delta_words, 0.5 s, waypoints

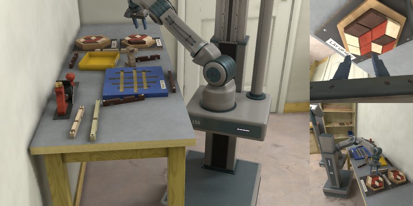R -88 528 2035, 18 90 39, -90 -1 44, 45. Base. Camera 648, -1 45 89, 100 2 0

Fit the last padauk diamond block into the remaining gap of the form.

R right 12 up 36 near 20 tipaway 0 B500500500
